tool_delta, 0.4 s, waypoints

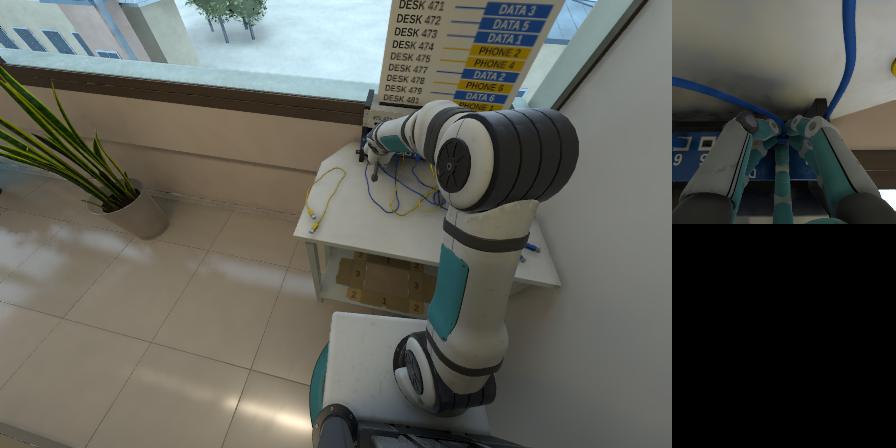R 162 542 716, 14 73 67, -45 -55 70, 16, tips 0 -15 144, 12 -4 146, 7 9 146, -15 17 145, -12 -7 146. Base. Camera 616, 0 81 59, 100 0 0

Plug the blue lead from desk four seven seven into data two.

R500502500499499500486t500512493i478507485m487482484r513486489l521510484 B500500500
